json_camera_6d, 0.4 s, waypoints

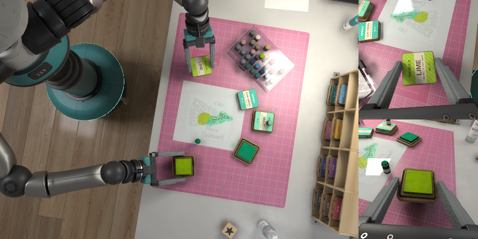R 5 155 1070, 87 -1 50, 3 100 -4, 74. L 71 -173 1058, 11 65 75, -98 18 -1, 64. Camera 1116, 1 -4 -100
{"right": {"position": [0.005, 0.155, 1.070], "rotation": [0.500, -0.050, -0.865, 0.033, 0.999, -0.038], "gripper": 0.074}, "left": {"position": [0.071, -0.173, 1.058], "rotation": [0.140, 0.739, -0.659, -0.984, 0.181, -0.006], "gripper": 0.064}}

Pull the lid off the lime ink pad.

{"right": {"position": [0.004, 0.158, 1.094], "rotation": [0.501, -0.045, -0.864, 0.025, 0.999, -0.038], "gripper": 0.065}, "left": {"position": [0.070, -0.179, 1.104], "rotation": [0.144, 0.748, -0.647, -0.983, 0.181, -0.010], "gripper": 0.055}}
